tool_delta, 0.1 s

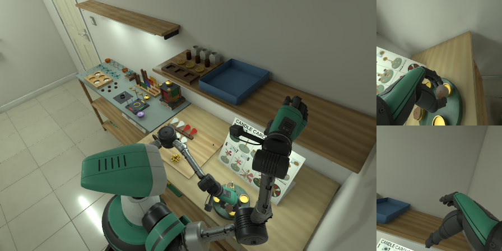R 227 456 481, 18 64 75, 58 -68 45, 96, tips 15 -12 123, 21 106 124, 4 106 125, -13 107 122, -28 104 102. L 106 1046 478, 1 100 3, -98 1 18, 32, tips 15 -23 124, 24 -70 125, 6 -71 125, -10 -43 56, -22 -41 51. Base. Camera 1133, -6 70 71, 100 9 0

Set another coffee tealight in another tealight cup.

R501500500i500500500m500500500r500500500 L496483510501500496485t501490498i499505499m500505499r500501500l500500500 B500500500
